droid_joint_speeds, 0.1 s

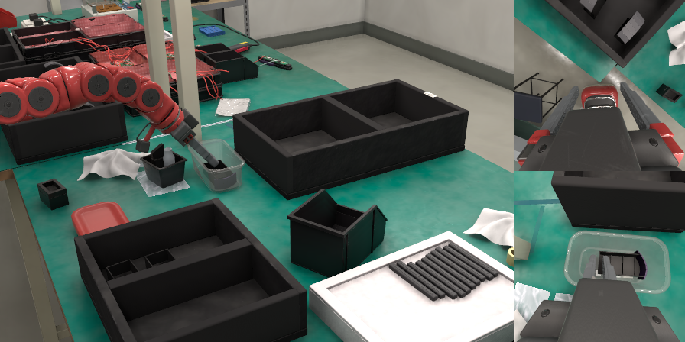R joints 4 23 17 5 7 -19 12, 724 -573 34, 43 -42 -80, -73 -69 -4, 12. L joints 27 32 -33 5 6 -37 41, 618 -44 162, 0 0 -100, 0 -100 0, 80. Torso joints 596. Camera -480 -1108 675, 84 30 -46, 32 -95 -3

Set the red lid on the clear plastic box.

[-0.08, -0.04, 0.12, 0.20, 0.16, -0.24, -0.02, 0.85, 0.01, 0.00, -0.01, 0.00, 0.00, 0.00, 0.00, 0.00, 0.000]
